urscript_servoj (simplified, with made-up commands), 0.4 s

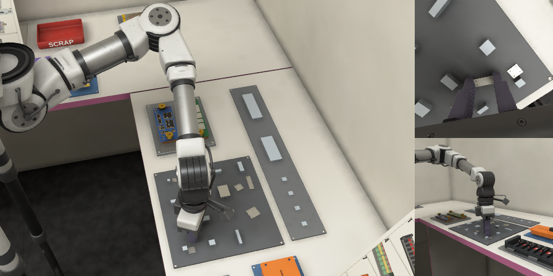R joints -20 100 110 122 91 68 -66, 558 -243 12, 0 0 -100, -57 -82 0, 27. Torso joints 663. Base. Camera 389 -861 1018, 21 65 -73, 95 -31 0
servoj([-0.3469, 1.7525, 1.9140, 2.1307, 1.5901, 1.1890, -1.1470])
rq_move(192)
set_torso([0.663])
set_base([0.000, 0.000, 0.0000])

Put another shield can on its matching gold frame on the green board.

servoj([-0.3691, 1.7795, 1.8775, 2.1470, 1.5523, 1.2060, -1.1377])
rq_move(255)
